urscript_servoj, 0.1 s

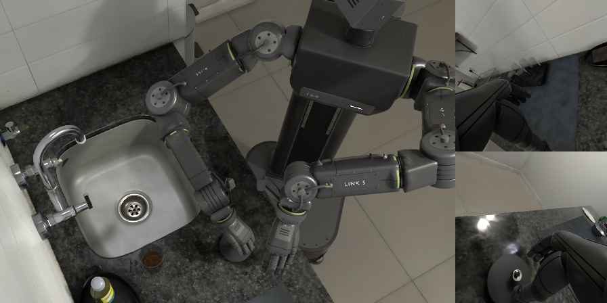R joints 44 48 -56 103 -104 62 151, 482 -150 932, -2 -5 -100, 34 94 -5, 49, tips 13 9 105, 18 70 106, 3 70 105, -10 70 102, -23 72 92. L joints 117 5 -109 85 81 -69 83, 565 -67 1167, 0 0 -100, -100 0 0, 81, tips 13 10 103, 18 -89 104, 3 -90 105, -11 -90 102, -24 -88 86. Torso joints 805. Camera 981 -134 2400, -45 -7 -89, -27 96 6
servoj([0.7610, 0.8394, -0.9739, 1.7923, -1.8065, 1.0873, 2.6369]) # right
rq_move(100) # right
set_thumb([0.013, 0.009, 0.105]) # right
set_index([0.018, 0.070, 0.106]) # right
set_middle([0.003, 0.070, 0.105]) # right
set_ring([-0.010, 0.070, 0.102]) # right
set_little([-0.023, 0.072, 0.092]) # right
servoj([2.0338, 0.0940, -1.9083, 1.4792, 1.4097, -1.2066, 1.4461]) # left
rq_move(0) # left
set_thumb([0.013, 0.010, 0.103]) # left
set_index([0.018, -0.089, 0.104]) # left
set_middle([0.003, -0.090, 0.105]) # left
set_ring([-0.011, -0.090, 0.102]) # left
set_little([-0.024, -0.088, 0.086]) # left
set_torso([0.805])

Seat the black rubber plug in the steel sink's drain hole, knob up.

servoj([0.7494, 0.8345, -0.9787, 1.7795, -1.8134, 1.0731, 2.6256]) # right
rq_move(118) # right
set_thumb([0.013, 0.013, 0.105]) # right
set_index([0.018, 0.066, 0.106]) # right
set_middle([0.003, 0.065, 0.105]) # right
set_ring([-0.010, 0.065, 0.102]) # right
set_little([-0.023, 0.067, 0.092]) # right
